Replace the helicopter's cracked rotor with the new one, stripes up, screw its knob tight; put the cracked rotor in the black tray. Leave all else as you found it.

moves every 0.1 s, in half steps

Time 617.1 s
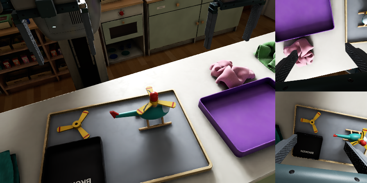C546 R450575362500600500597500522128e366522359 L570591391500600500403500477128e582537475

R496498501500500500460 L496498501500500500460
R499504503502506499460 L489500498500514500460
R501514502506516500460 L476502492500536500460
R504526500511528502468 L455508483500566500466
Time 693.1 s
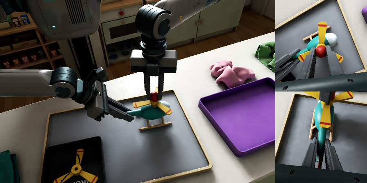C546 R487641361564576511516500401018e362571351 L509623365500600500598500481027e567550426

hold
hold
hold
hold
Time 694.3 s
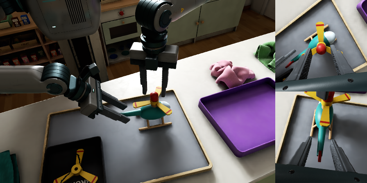C546 R482635360564576511517500401050e357568351 L509616365500600500596500474050e567547427

R419398490 L507390525
R422386491e419436511 L514386542e509448535
R435392492 L516402549
R456406495 L516422548
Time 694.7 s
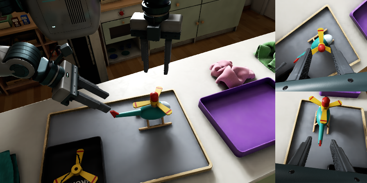C546 R469616358564576511517500401050e343557353 L511597372500600500596500474050e569539433

R474436499 L510450533
R489464500 L506474517
hold
R498496501
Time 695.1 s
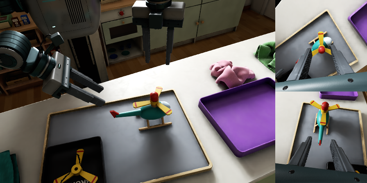C546 R467610357563576511517500401050e340553354 L512593375500600500596500474050e570537436

hold
hold
hold
hold
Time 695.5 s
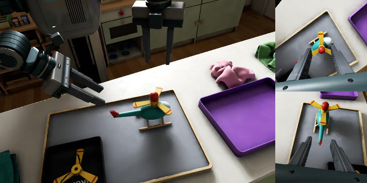C546 R467610358563576511517500401050e340553354 L512592375500600500596500474050e570536436

hold
hold
hold
hold
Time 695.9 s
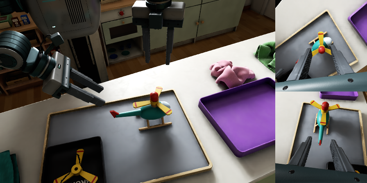C546 R467610357563576511517500401050e340553354 L512593375500600500596500474050e570536436

done
